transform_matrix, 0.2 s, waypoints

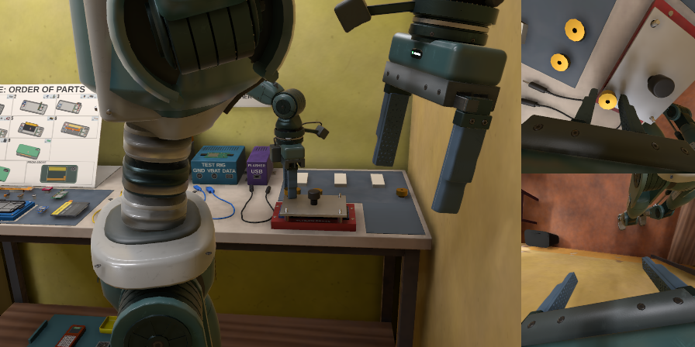R 224 -331 337, -17 2 -98, -1 100 2, 110. L 285 378 52, 0 0 -100, -4 -100 0, 36. Base. Camera 2 -751 500, 18 93 -33, 98 -20 -3
right matrix: -0.985 -0.014 -0.173 0.224 -0.018 1.000 0.018 -0.331 0.172 0.020 -0.985 0.337; gripper: 0.110
left matrix: 0.999 -0.040 0.002 0.285 -0.040 -0.999 -0.002 0.378 0.002 0.002 -1.000 0.052; gripper: 0.036
base: 0.000 0.000 0.000

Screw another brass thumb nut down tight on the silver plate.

right matrix: -0.985 -0.014 -0.172 0.224 -0.018 1.000 0.018 -0.331 0.172 0.020 -0.985 0.337
left matrix: 0.999 -0.044 0.002 0.285 -0.044 -0.999 -0.001 0.378 0.002 0.001 -1.000 0.052; gripper: 0.042
